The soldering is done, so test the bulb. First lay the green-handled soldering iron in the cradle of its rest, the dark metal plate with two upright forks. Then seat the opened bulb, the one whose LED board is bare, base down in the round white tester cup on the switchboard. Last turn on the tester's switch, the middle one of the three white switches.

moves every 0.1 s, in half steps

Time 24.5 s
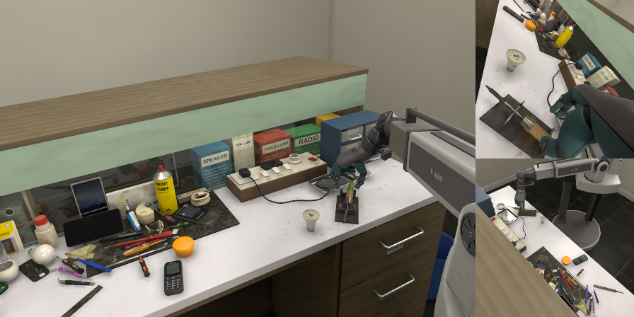C526 R577642486501600504405500530044t515518622i524577623m506577623r492531578l482532570e601590455

R455440462496496501500t500496500i500504500m500504500
R440454451493494501500t500499500i500501500m500501500
R430470442491492502500t500496500i500504500m500504500
R427480439493492504500
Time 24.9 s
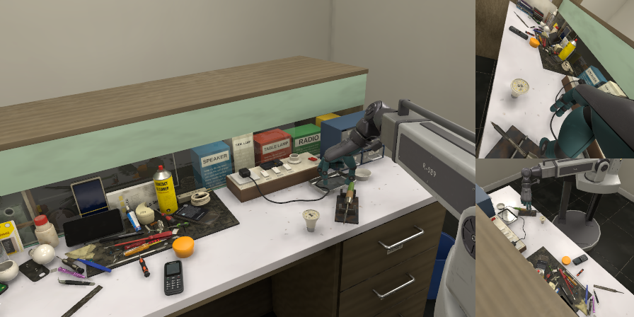C526 R563633475500600499403500526050t515515622i524580623m506580623r492531578l482532570e592582448

R426494438491492502500t500494500i500506500m500506500
R426506438491492502500t500492500i500508500m500508500
R428516441494492503500t500491500i500508499m500509500
R435520445494492503500
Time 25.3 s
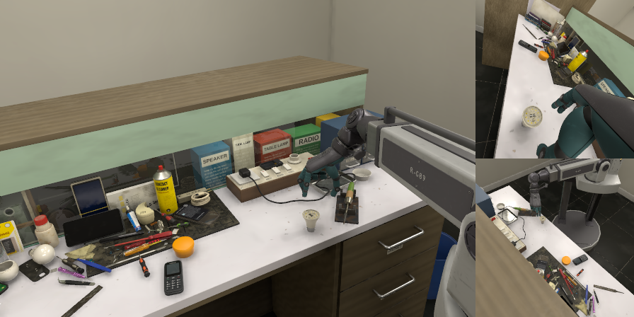C526 R547635461499600494402500520069t515506622i524589623m506590623r492531578l482532570e579582439

R450516459494494503500
R470510476496498501500i500501500
R485504489
hold
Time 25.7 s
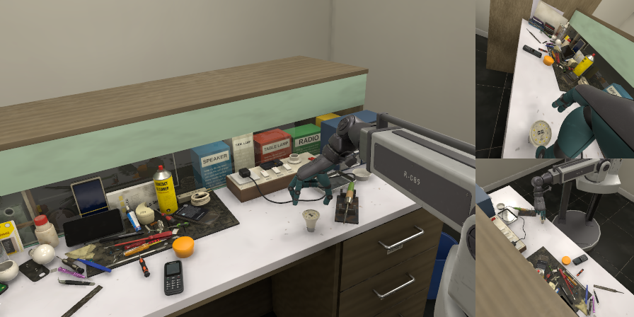C526 R541637456498600491402500518072t515504622i524591623m506591623r492531578l482532570e574584435

hold
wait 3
R499502501
hold
hold
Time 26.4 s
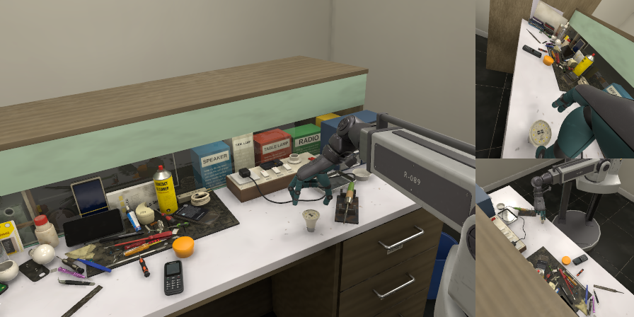C526 R541637457498600491402500518072t515504622i524591623m506591623r492531578l482532570e574585435

hold
R499516499500498500500
R500532497t500505500i500498500m500497500r500499498l501500499
R500536500t500501500i500499500m500499500r499500500l500500501
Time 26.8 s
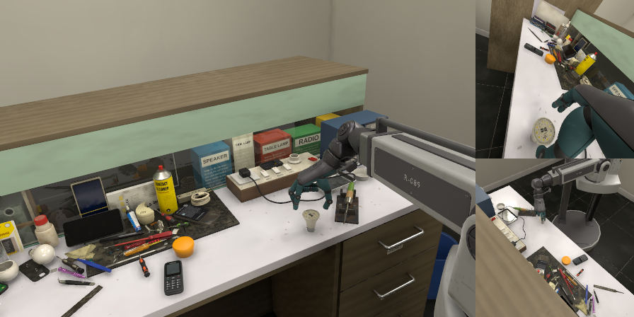C526 R542641456498600491401500517068t515506622i524589623m506590623r492531578l482532570e574588435

R500536500t500501500i500499500m500499500l500500501
R499532501t500505500i500496501m500496500r500500498l501500499
R497528500t500501500i500499500m500499500r500500499l501500500
R499518499t500499500
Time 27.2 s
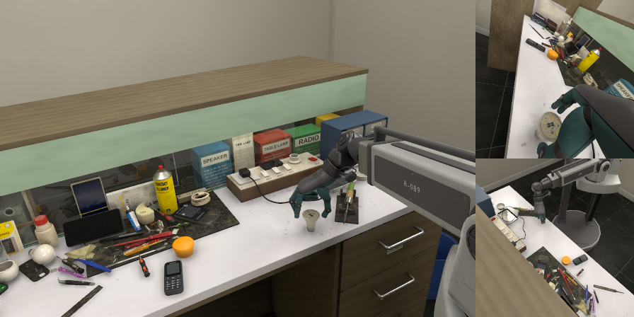C526 R542648456498600491401500517064t515509622i524587623m506588623r491531577l482532570e574594435

R499510499r500500501
hold
R499502501
Rt500501500i500501500m500498500
Rt500505500i500498500m500495500
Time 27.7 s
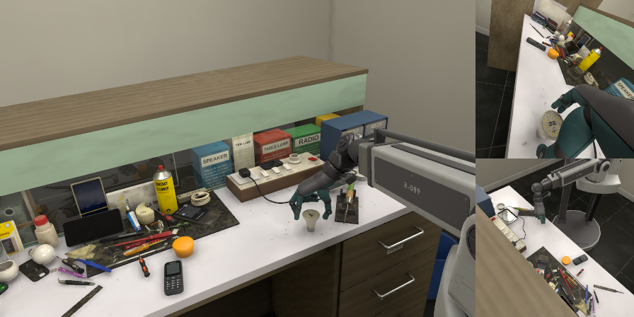C526 R542649457498600491401500517067t515507622i524588623m506588623r491531578l482532570e574595435

Rt500508500i500494500m500492500
Rt500510500i500491500m500490500
R497500500t500509500i500490500m500489500
Ri500489500m500489500
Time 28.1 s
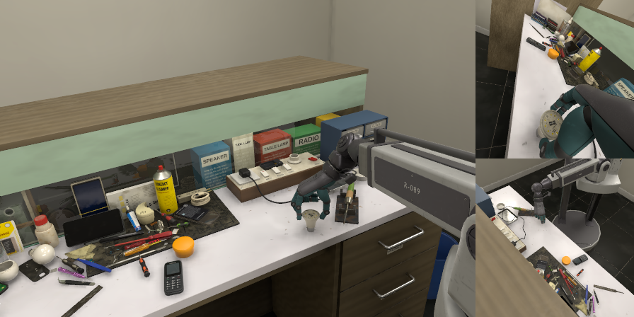C526 R542649457498600491401500517046t515517622i524579623m506577623r491531578l482532570e574595435

Rt500505500i500489500m500489500
Rt500496500i500499500m500499500r500500499
Rt500502499i500500499m500499499r500499497l501500498
Rr500499496l501499497
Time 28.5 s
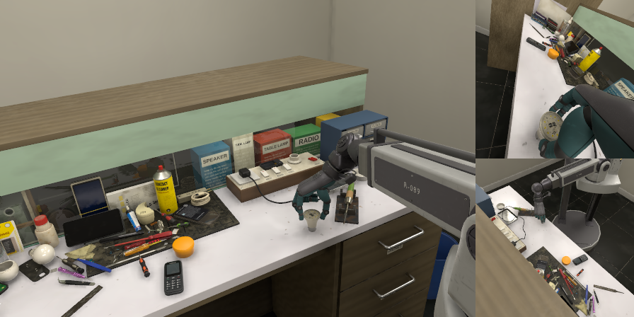C526 R542649456498600491401500517044t515514622i524574623m506573623r491531578l482532570e574595435

Rt501509499i500494500m500496499r500499496l501499496
Rt500507499r500499496l501499496
Rr500499496
Rt500506499i499496499r500499496l501500497
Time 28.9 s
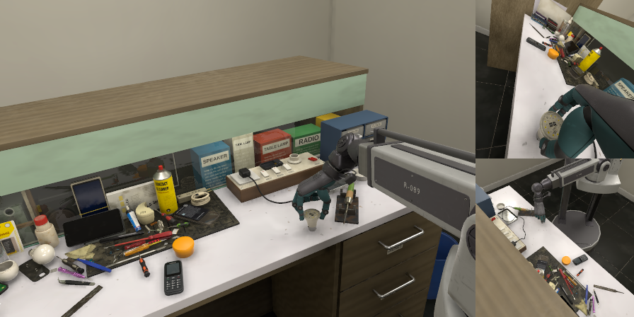C526 R542649456498600491401500517041t515516622i524573623m506572623r492530573l483530565e574595435

Rt501506499r500499496
R497496500r500499496l501501498
R499474501
R500450503500502500500
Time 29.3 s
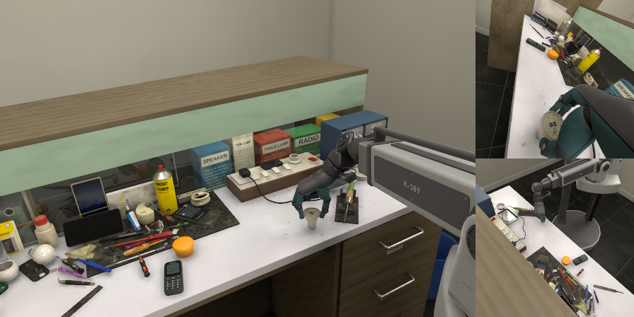C526 R542647457498600491401500517041t515516622i524572623m506571623r492529570l483531561e574593435

R499438511500510500500
R499438523500518500500
R499452538500530500500
R500470551499540499500
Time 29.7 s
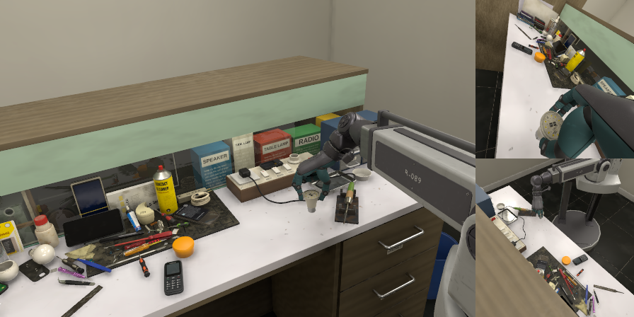C526 R542634462497600492405500531041t515516622i524572623m506571623r492529569l483531561e574582436

R502480557500546500500
R501482558501548499500
R501482558501548499500
R499482559500546500500
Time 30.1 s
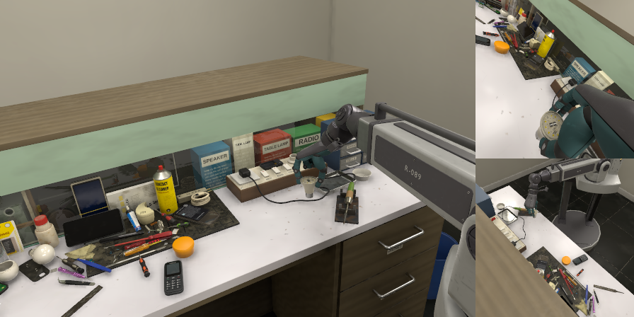C526 R543630475495600493422500562041t515516622i524572623m506571623r492529569l483531561e573579439

R501482558500546500500
R501482558501548499500
R501480558501548499500
R499480559501548499500
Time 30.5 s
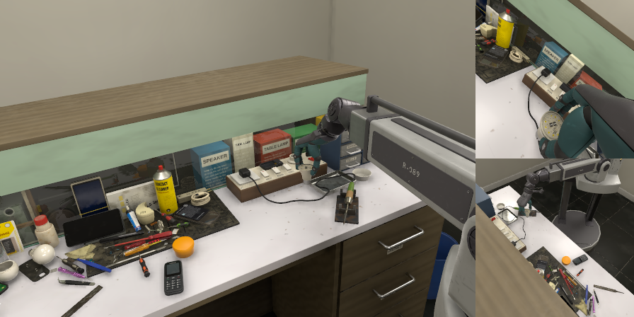C526 R544625488492600494449501586041t515516622i524572623m506571623r492529569l483531561e569575444

R501484561501548499500
R499488559501548499500
R499492559501548499500
R498494561501548499500
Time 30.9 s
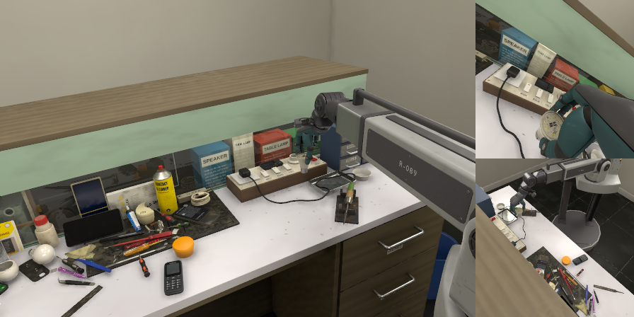C526 R544622501491600498483501599041t515516622i524572623m506571623r492529569l483531561e563573451

R498498564501548499500
R498502564501546499500
R498504564501546499500
R498504564500548497500
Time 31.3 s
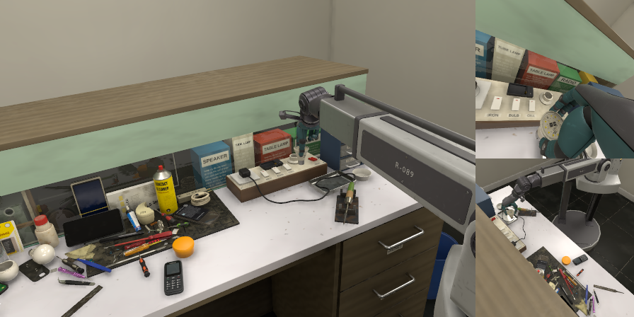C526 R545622516490600501519501598041t515516622i524572623m506571623r492529569l483531561e554573463

R496504562500548497500
R496504562501548499500
R498506561501546499500
R498506561500540497500
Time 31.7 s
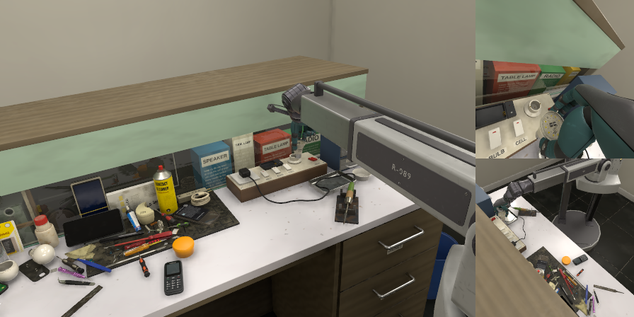C526 R545623530492600504553501585041t515516622i524572623m506571623r492529569l483531561e545573478

R497508559500532497500
R497512556501522499500
R496516552500512500500
R495518545
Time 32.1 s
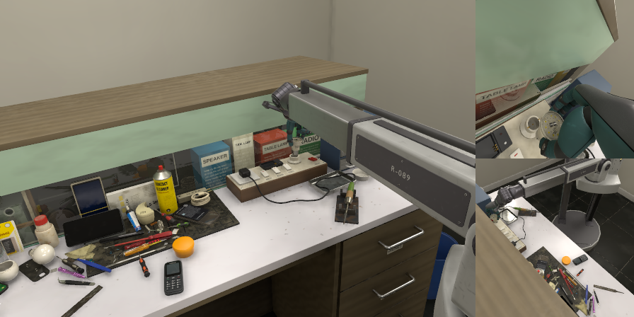C526 R545626543493600505567501574041t515516622i524572623m506571623r492529569l483531561e539576493

R497512532
R498506518501500499500
R498502507
hold
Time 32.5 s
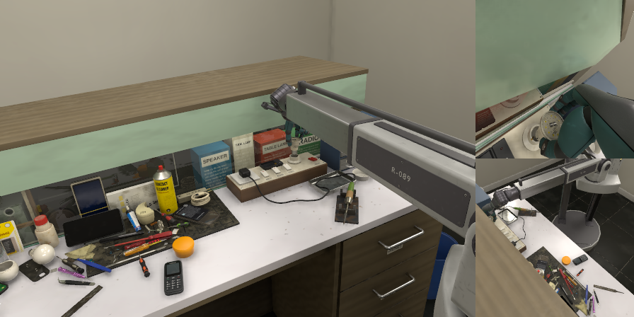C526 R545628548494600506568500574041t515516622i524572623m506571623r492529569l483531561e539578498

hold
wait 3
R496498498
hold
Rt499506499r500501498
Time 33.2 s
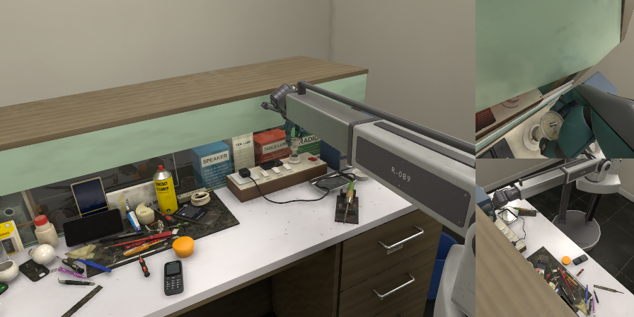C526 R544628548494600506568500574041t515516622i524572623m506571623r492529569l483531561e539578497

hold
hold
R497500500501500499500
R499500501503500497500
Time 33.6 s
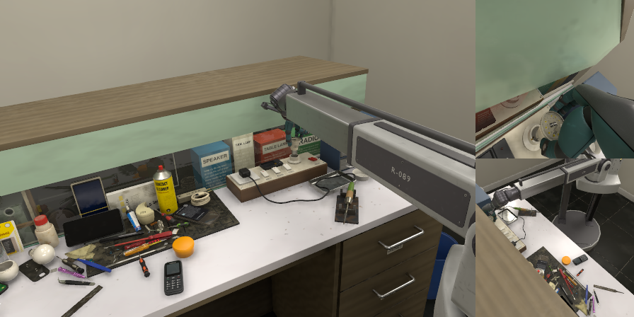C526 R544628548494600506568499574041t514516622i524572623m506571623r492529569l483531561e538578497

R500504503503500497500
R500508503503500495500
R499514501t501505500m500497499
R497520500
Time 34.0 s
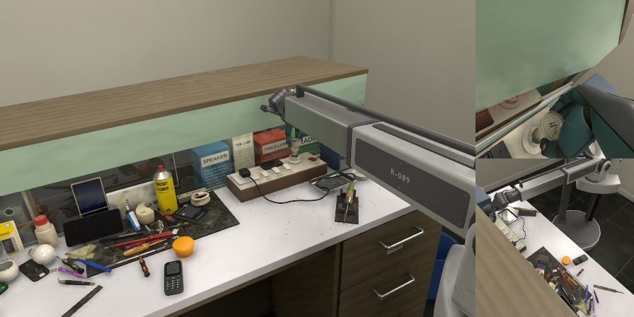C526 R545630548497600508567496574041t514516622i524572623m506571623r492529569l483531561e537580497

R497524500
R497522500
R499518499t501507499
R499514499
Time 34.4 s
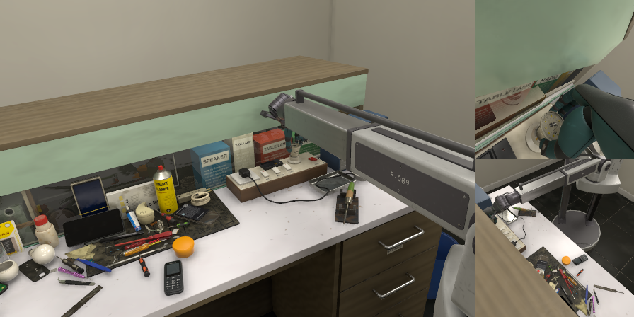C526 R545635548497600508568496574041t515516622i524572623m506571623r492529569l483531561e537585497

R500510500
R500506500
hold
hold
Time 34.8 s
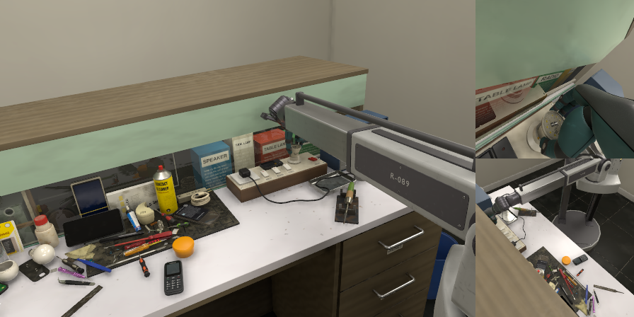C526 R545636548497600508568496574039t515517622i524572623m506570623r492529569l483531561e537586497

R497500500
hold
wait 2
Rt500503500i500498500r500500499
Rt500499500i501500500m500501500r500500501l501500500
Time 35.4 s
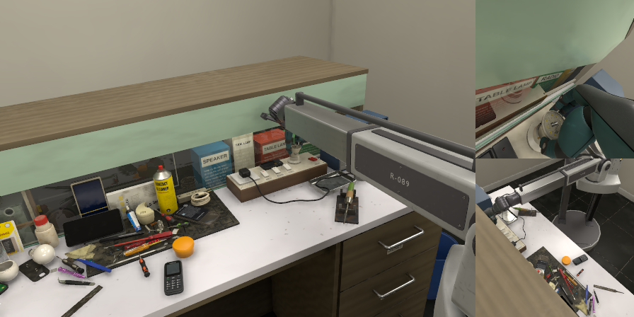C526 R545637549497600508568496574039t515517622i524572623m506570623r492529569l483531561e537586497

Ri500501500r499500500l499500500
Rt500499500r500500499l499500500
Rt500499500i499502500m500501500r500500499l501500500
Ri500502500m500502500l501500500
Rt500495500i500505500m500506500r500500501l501500501
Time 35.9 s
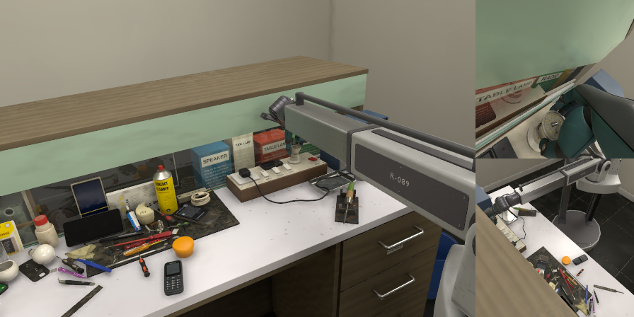C526 R545637549497600508568496574043t515515622i524574623m506573623r492529569l483531561e537586497

Rt500493500i500509500m500512500r500501503l500500504
Rt500492500i500511500m500513500r499502505l500501506
Rt500496500r499502504l499501505
Rt500499500r499501503l499501504
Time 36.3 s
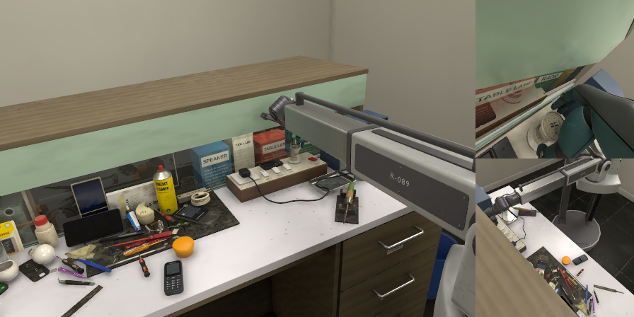C526 R545637549497600508568496574063t515507622i524585623m506586623r491531574l482532566e537586497

Rt500501500r500500502
Rr500500502l500501502
Rl500501502
Rr500500502
hold
Rl501500502
R499490499
R499476499
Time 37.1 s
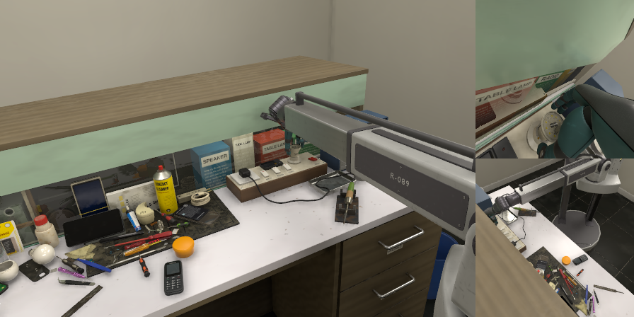C526 R545636549497600508568496574063t515509622i524586623m506587623r491531578l482533570e537585497

R491466492
R478462482499500499500
R461466468496500498500
R442478453493500498500
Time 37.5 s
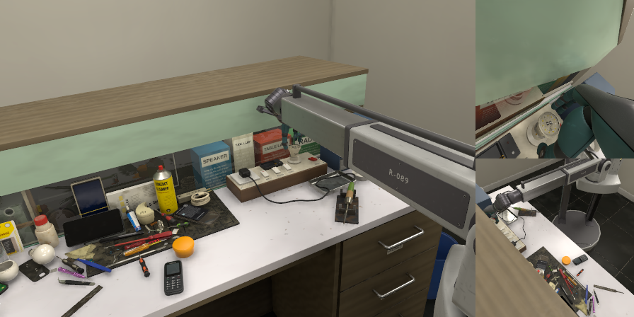C526 R540628545497600507568497574063t515509622i524586623m506587623r491531579l482533570e533579494

R428488444492500497500
R430494442492500497500
R442496453493500498500
R458496468496500498500
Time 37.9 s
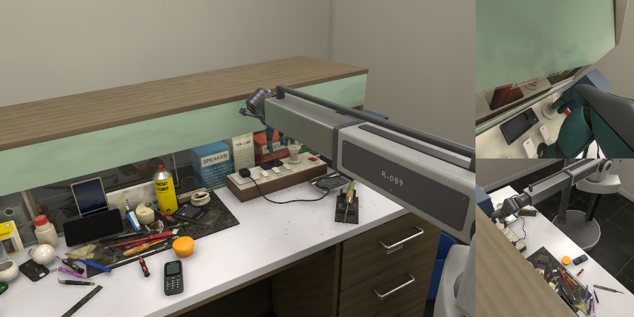C526 R526627533499600501568499574063t515509622i524586623m506587623r491531579l482533570e520576486

R476498482
hold
hold
hold
hold
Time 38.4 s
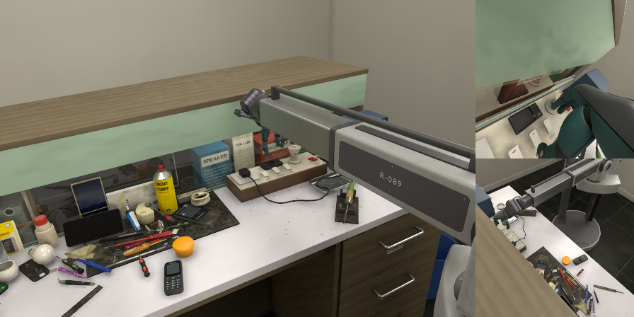C526 R523626531500600501568500574063t515509622i524586623m506587623r491531579l482533570e517576484

Ri500501500
Rt516509501i501510498m500504501r500500501
Rt541529496i501526492m500516500r499506514l499502504
Rt553552480i502540481m499538493r493546539l492518525
Rt537568463i502541473m498552479r492585529l480555530
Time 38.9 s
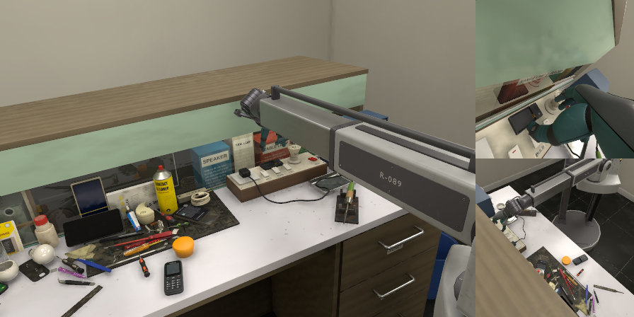C526 R523626531500600500568500574059t556534618i525612615m506605623r489542599l481537579e518576484

Rt500570455m498543476r493594501l477576509
Rt488545468i501512489m499524482r498562482l484563490
Rt483522486i500504496m499506495l492532484
Rt492503500i497494506m499493506r500507493l499510492
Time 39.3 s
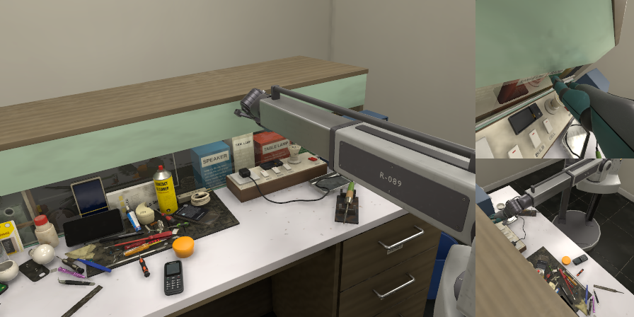C526 R523626531500600500568500574027t561601574i527639594m505648600r483634601l458613588e518576484

Rt496488509i491467524m499464521r500485510l500498502
Rt490472513i491436528m500416513r503438517l507468516
Rt480460508i494427517m502406485r506411497l516433506
Rt468455496i499445502m503431467r507420471l520428484
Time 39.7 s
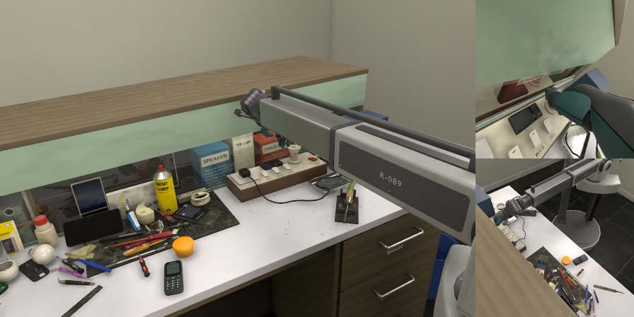C526 R523626531500600500568500574000t546577587i516579623m504567617r488577617l467582603e518576484

Rl512451472
Rt486483495r501485481l508482478
Ri501496499m500497495r502495492l505496489
R499502499t498498499i501496499r501497493l503499495
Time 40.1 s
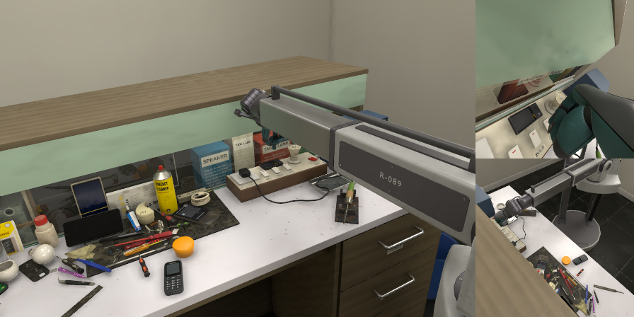C526 R523626531500600500568500574000t523546581i517552620m506537589r490533584l479533574e518576484

R499516499m500499498r501498494l502499496
R497534500i500499500l501499498
R499552501497500500500r500500498
R499564501
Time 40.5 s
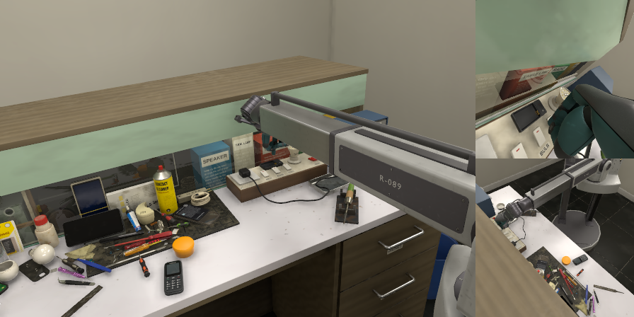C526 R523634531500600499567500574000t522545580i518550619m506537588r491531578l481532571e517582485

R499558501
R499548499t499500500
R499534499
R499524499
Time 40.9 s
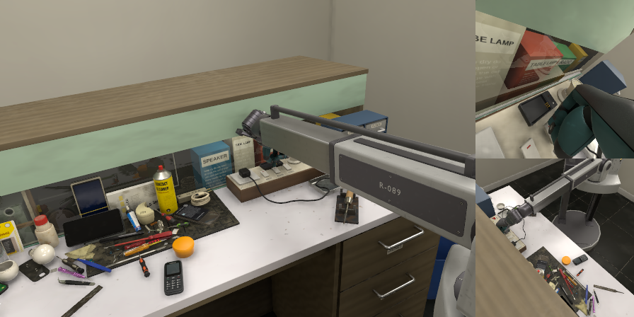C526 R523645531500600499567501574000t522545580i518550619m506537588r491531578l481532571e517591485

R499518499
R497512500
hold
hold
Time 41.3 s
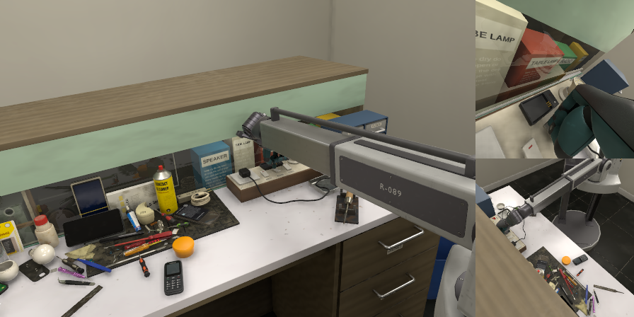C526 R523646531500600500568500574000t521545580i518549619m506537588r491531578l481532571e517593485

R497494500
R497476497i500502501
R502450493i500501500
R507434483
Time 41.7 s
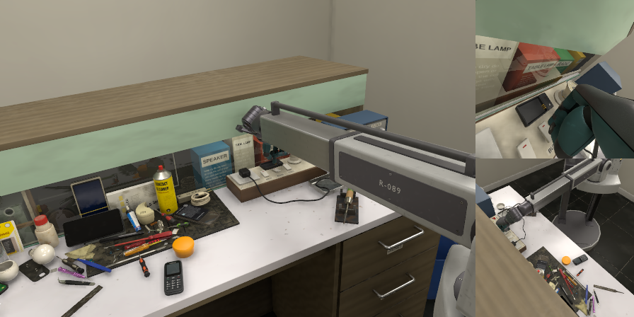C526 R523639530500600499568501574000t521545580i518550619m506537588r491531578l481532571e518588485

R513430470i500499500
R518434460i500498500
R520442456
R518450457i499500500
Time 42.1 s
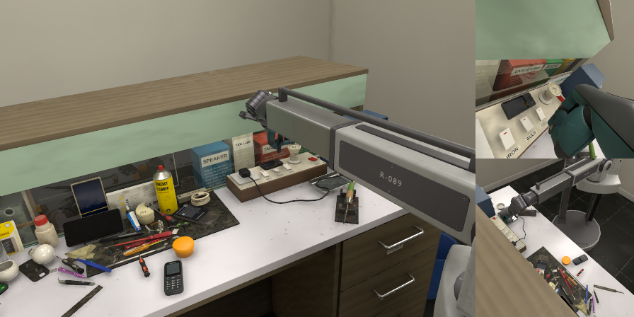C526 R528625521500600499567501574000t521545580i518549619m506537588r491531578l481532571e522575476

R513464467i500501500
R507480481
R502490490
hold
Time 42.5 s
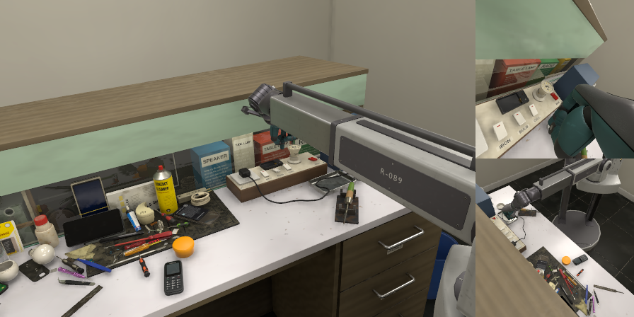C526 R529620517500600499567501574000t521545580i518550619m506537588r491531578l481532571e524571471

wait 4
R499500501
hold
hold
hold
Rt499500502i500503501
Rt499497514i499516503m499505510r500501503l500501501
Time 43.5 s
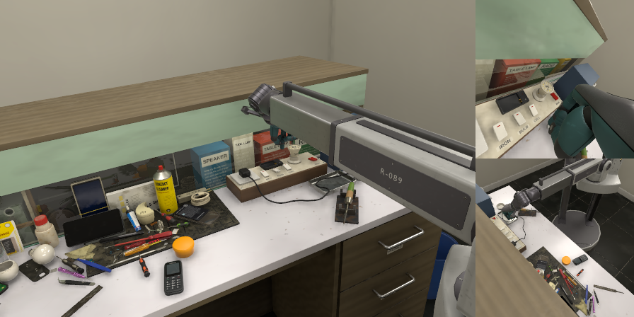C526 R529621517500600499568501574000t521545580i518551620m506537588r491531578l481532571e524571472

Rt496479535i500531504m498522526r498510524l498505514
Rt495458539i502540501m498552534r496540542l493525531
Rt495449526i504535497m499558524r497567536l491551530
Rt498466509i503524496m500544509l493558514
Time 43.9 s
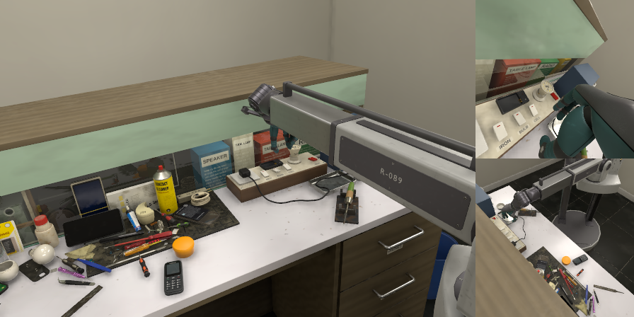C526 R529621517500600499568501574064t516508622i519592622m504583623r488568620l474556601e524571472

Rt499482500i502512497m500522500l495544498
Rr500515496l501520494
Rm500503499l502507497
Rl502503499
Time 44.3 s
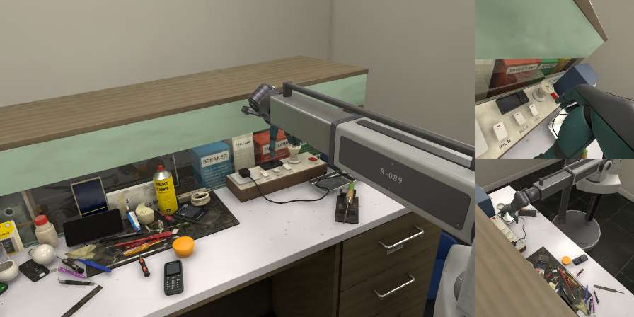C526 R529621517500600499568501574093t515491622i521604619m504604623r487604620l472599600e524571472

hold
Rl500502499
hold
hold
